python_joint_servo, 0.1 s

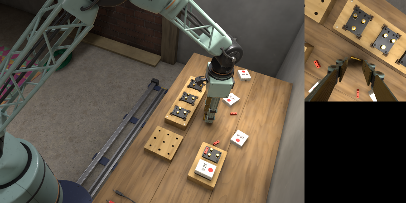R joints 44 42 92 0 46 -159, 634 -581 36, 1 0 -100, 91 42 1, 50. Torso joints 50. Base. Camera -80 -690 886, 58 32 -75, 48 -88 0
arm.servo_j([0.768, 0.734, 1.610, 0.006, 0.795, -2.779])
arm.gripper.move(0.050)
torso.move(0.050)
base.move(0.000, 0.000, 0.000)

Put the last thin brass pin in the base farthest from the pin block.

arm.servo_j([0.769, 0.720, 1.610, 0.005, 0.808, -2.639])
arm.gripper.move(0.021)
